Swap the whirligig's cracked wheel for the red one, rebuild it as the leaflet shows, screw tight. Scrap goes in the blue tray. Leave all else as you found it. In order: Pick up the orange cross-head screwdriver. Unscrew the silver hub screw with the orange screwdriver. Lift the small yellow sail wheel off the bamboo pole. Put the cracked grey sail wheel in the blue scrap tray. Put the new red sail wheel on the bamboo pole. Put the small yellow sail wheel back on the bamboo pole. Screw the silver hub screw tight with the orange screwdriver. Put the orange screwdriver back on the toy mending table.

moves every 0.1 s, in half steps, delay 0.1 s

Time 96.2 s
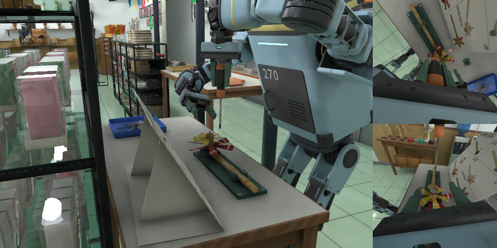C516 R514567516533521408409479463070e518552641 L523537490501600500408501539029e559483424

R495496512478504453500 L475514574501502502500
R498500508484502468500 L480524558
R499498503492500482500 L487528537
L492526523
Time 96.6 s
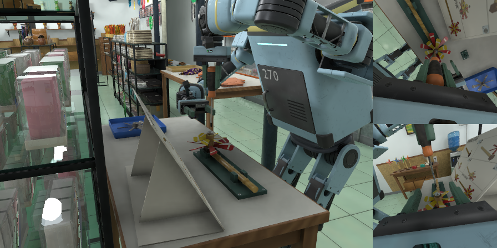C516 R513566519533500406406500467070e526560641 L518541503500600500408500540029e550485435

L496514509
hold
hold
hold
hold
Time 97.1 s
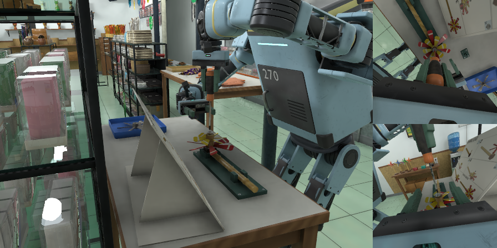C516 R513566518534500406406500466070e525560641 L517543504500600500408500540029e549486436

R500502500
hold
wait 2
L501504502
L501510502
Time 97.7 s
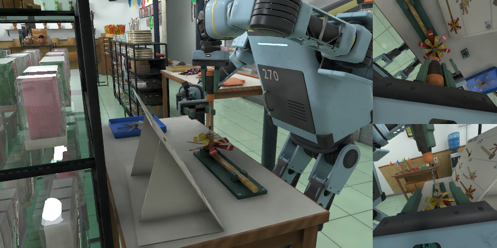C516 R513566518534500406406500466070e526560641 L518543504500600500408500540029e549486436

L500514500
L498512501500506500500
L498508501500532500500
L498508501500556500500e498508501
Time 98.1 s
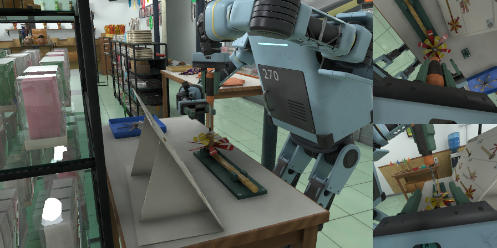C516 R513566518534500406406500466070e526560641 L518545505500600500413500549029e548487436

L498508501500544500500
R500500500
hold
hold
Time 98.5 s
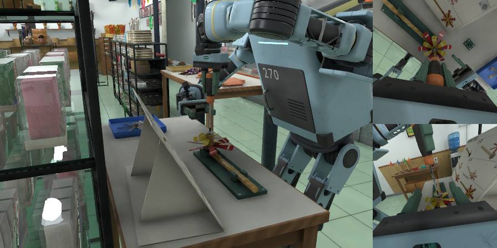C516 R514566518534500406406500466070e526560640 L517545505500600500424500565029e548488436

L498508501500546500500
L497508502499592498500
L498508504499606498500
L499506505499608498500e494520501
